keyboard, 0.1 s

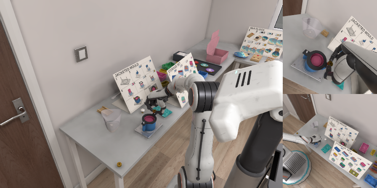R 91 787 961, -1 100 0, -79 -1 62, 9, tips 26 45 154, 25 86 156, 9 65 89, -14 61 79, -31 60 72. Base. Camera 879, 0 56 83, 100 -1 0

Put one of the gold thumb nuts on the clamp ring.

> r1 x9
